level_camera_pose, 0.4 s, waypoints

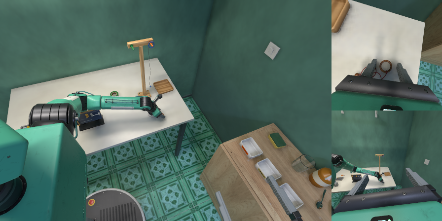R 194 407 95, -22 7 97, 95 -22 23, 110. L 11 1000 738, 48 83 28, 49 1 -87, 60. Camera 1025, 3 79 61, 100 -4 0
R549602274478507597595478523110 L503750434548583528549501413060

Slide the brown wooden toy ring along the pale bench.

R548602274478507597595478523110 L503752435548583528549501413060
